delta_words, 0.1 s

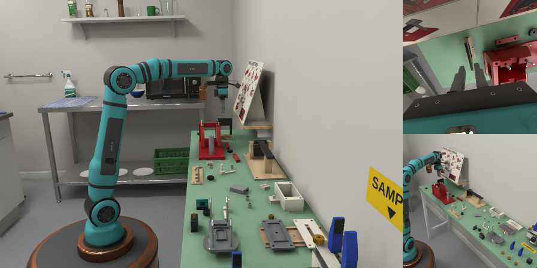R 106 326 1674, 0 100 0, 1 0 -100, 21. Camera 490, -1 26 96, 100 3 0

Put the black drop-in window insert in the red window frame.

R down 3
